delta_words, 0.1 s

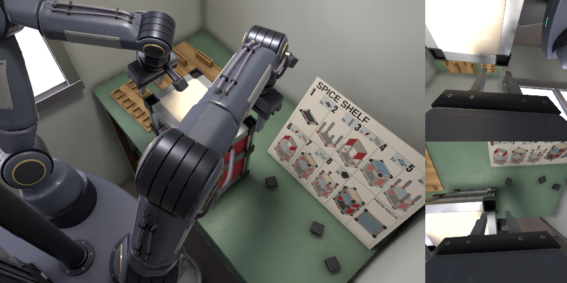R 94 642 467, 0 100 0, 66 0 -75, 41. L -161 644 580, -23 94 26, -76 0 -65, 42. Base. Camera 1746, 0 85 53, 100 0 0

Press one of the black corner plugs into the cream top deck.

R left 14 up 5 near 14 ccw 1 open 4 L right 7 down 5 away 28 tipnear 7 ccw 1 tipright 6 open 10 B500500500
